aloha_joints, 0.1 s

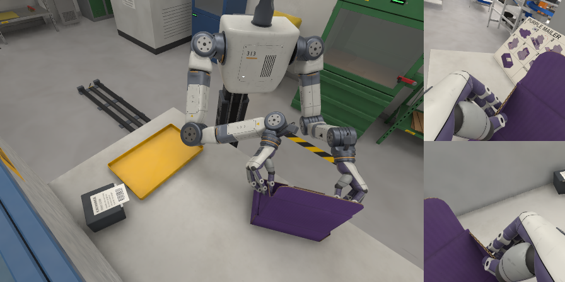R joints 41 10 -55 109 -24 -113 133, 591 -74 1075, 78 17 -61, 21 -98 1, 1, tips 18 38 124, 21 55 127, 4 51 125, -13 55 121, -27 49 109. L joints 27 13 -15 107 7 -68 79, 667 140 1074, 52 -61 -60, -77 -64 -2, 4, tips 20 -40 124, 21 -62 128, 3 -56 126, -12 -51 121, -27 -49 110. Torso joints 784. Base. Camera 889 -336 1663, -65 15 -74, 14 99 8
[0.463, 0.226, -0.269, 1.867, 0.127, -1.187, 1.381, 0.04, 0.020, -0.040, 0.124, 0.021, -0.062, 0.128, 0.003, -0.056, 0.126, -0.012, -0.051, 0.121, -0.027, -0.049, 0.110, 0.708, 0.182, -0.955, 1.902, -0.422, -1.966, 2.319, 0.01, 0.018, 0.038, 0.124, 0.021, 0.055, 0.127, 0.004, 0.051, 0.125, -0.013, 0.055, 0.121, -0.027, 0.049, 0.109, 0.784, 0.000, 0.000, 0.000]

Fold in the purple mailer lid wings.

[0.466, 0.224, -0.281, 1.859, 0.142, -1.178, 1.378, 0.00, 0.013, -0.048, 0.121, 0.020, -0.044, 0.122, 0.004, -0.050, 0.124, -0.012, -0.051, 0.121, -0.028, -0.050, 0.110, 0.685, 0.166, -0.932, 1.892, -0.454, -1.943, 2.295, 0.00, 0.016, 0.049, 0.120, 0.020, 0.042, 0.122, 0.004, 0.048, 0.123, -0.013, 0.054, 0.121, -0.027, 0.049, 0.110, 0.784, 0.000, 0.000, 0.000]
